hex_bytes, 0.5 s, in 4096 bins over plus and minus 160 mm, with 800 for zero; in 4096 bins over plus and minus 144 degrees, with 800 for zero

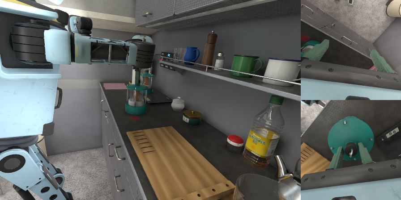R -62 201 940, 0 100 0, 8 0 100, 39. L -384 114 979, 0 100 0, -66 0 75, 110. Base. Camera 402, 3 32 95, 100 -8 0

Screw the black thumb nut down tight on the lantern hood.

8028008047FD803483A54800800800800800800000800800800
